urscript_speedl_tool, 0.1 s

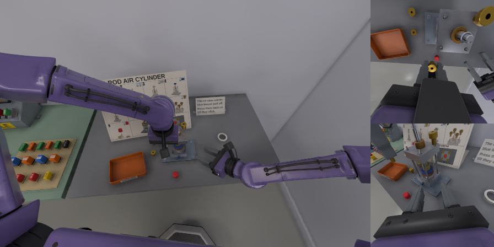R 74 583 299, -68 45 58, 65 -1 76, 44. L -70 518 289, 0 100 0, 100 0 -4, 22. Base. Head 6 51. Camera 680, 0 78 62, 100 0 0

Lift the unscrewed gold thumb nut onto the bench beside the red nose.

speedl(in_tool([0.000, 0.000, 0.000, 0.00, 0.00, 0.00]), a=5) # right
rq_move(136) # right
speedl(in_tool([-0.071, 0.006, 0.136, 0.00, -0.03, 1.97]), a=5) # left
rq_move(255) # left
set_base([0.000, 0.000, 0.00])
set_head([0.00, 0.00])
